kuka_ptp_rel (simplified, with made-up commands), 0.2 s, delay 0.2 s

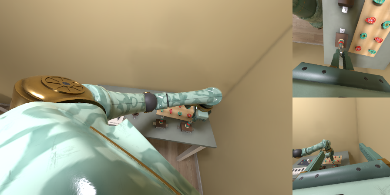R joints -18 33 37 141 -102 63 -49, 355 -279 444, 75 66 -7, 66 -75 1, 110. L joints 47 5 -50 71 80 -124 29, 481 52 147, -1 0 -100, 86 51 -1, 12. Torso joints 532. Base. Head 45 50. Camera 74 54 685, 45 46 -77, 71 -70 0

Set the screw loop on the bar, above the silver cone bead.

L: PTP_REL {A1 -0.26, A2 0.13, A3 -0.06, A4 -0.08, A5 -0.42, A6 0.54, A7 -0.43}
L: GRIP(0.0)
